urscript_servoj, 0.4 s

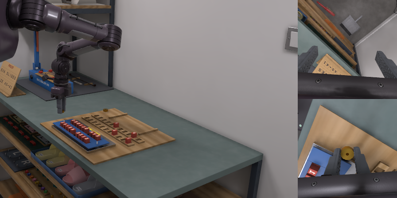R joints 61 57 -93 114 -69 -26 -119, 351 -216 70, 1 0 -100, 99 -14 1, 24. L joints -28 130 30 112 -72 30 137, 443 321 364, 0 0 -100, 0 100 0, 110. Torso joints 884. Base. Camera -1256 -801 683, 95 10 -31, 13 -99 5
servoj([1.0590, 0.9897, -1.6259, 1.9836, -1.2094, -0.4508, -2.0815]) # right
rq_move(200) # right
servoj([-0.4863, 2.2672, 0.5320, 1.9476, -1.2593, 0.5278, 2.3826]) # left
rq_move(0) # left
set_torso([0.884])
set_base([0.000, 0.000, 0.0000])

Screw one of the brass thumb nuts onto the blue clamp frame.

servoj([1.0474, 1.1603, -1.6869, 2.1288, -1.1355, -0.4849, -2.6296]) # right
rq_move(255) # right
servoj([-0.4905, 2.2699, 0.5319, 1.9424, -1.2574, 0.5287, 2.3805]) # left
set_base([0.000, 0.000, -0.0001])
